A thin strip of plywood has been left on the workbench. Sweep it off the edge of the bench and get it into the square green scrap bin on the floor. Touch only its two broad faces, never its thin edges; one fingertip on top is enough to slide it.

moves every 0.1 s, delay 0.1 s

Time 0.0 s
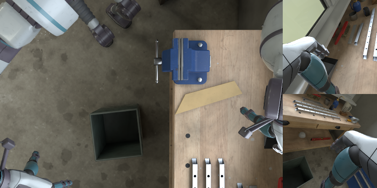C592 R424680184500600500571499429119t521486652i530630654m506630655e330704236 L584662221500600499430500571119t522514652i530370654m506370654e598655341

hold
Rt509505502i500504498m500501500
Rt546532501i502518492m500511498
Rt572569484i504529484m500528494
Rt564600459i506536476m500543485
Rt517609442i506530474m501545475
Rt482581452m501531478
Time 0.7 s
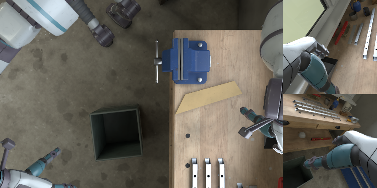C592 R424680184500600500571499429089t592546640i533655641m506658649e330704236 L584662221500600499430500571119t522514652i530370654m506370654e598655341

Rt476541475i502507493m501512490
Rt486511495i499500500m500499501
Rt496491508i491472521m499470520
Rt490473516i488430531m499406519
Rt477456515i491403524m501378475
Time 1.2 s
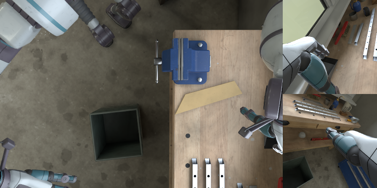C592 R424680184500600500571499429022t576621598i532657639m506669642e330704236 L584662221500600499430500571119t522514652i530370654m506370654e598655341

Rt462446502i497421508m503405448
Rt466456492i500459497m502458449
Rt475470492m501492479
Ri500497499m501497492
Rt494498496i501496499m501499494
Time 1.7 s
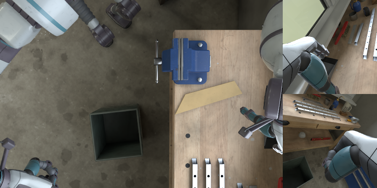C592 R424680184500600500571499429000t538558606i525567656m508555599e330704236 L584662221500600499430500571119t522514652i530370654m506370654e598655341

R504503502500498498500t498500498i501495499
R511507505499496495500t498500498m500500497
R519511509499493491500t498500498i500497499
R525515512498491487500t499500498i500498499
R529518513498489485500i500499500
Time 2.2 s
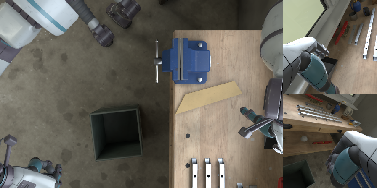C592 R428682186507600499574494433000t530555601i526561654m509554593e330708237 L584662221500600499430500571119t522514652i530370654m506370654e598655341

R530519513498488484500
R532519514499487484500
R535519515499487484500i500499500
R539517517498487486500
R544516519498486487500i500499500
